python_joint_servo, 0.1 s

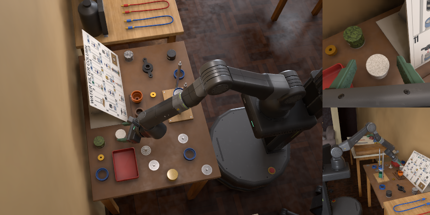R joints -2 66 61 115 -22 83, 804 -18 81, 66 -31 -68, -42 -91 0, 74. Torso joints 458. Base. Camera 768 539 1499, -11 -42 -90, -98 19 3
arm.servo_j([-0.040, 1.155, 1.058, 2.004, -0.379, 1.444])
arm.gripper.move(0.074)
torso.move(0.458)
base.move(0.000, 0.000, 0.000)

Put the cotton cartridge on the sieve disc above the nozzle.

arm.servo_j([-0.038, 1.180, 1.039, 1.990, -0.375, 1.457])
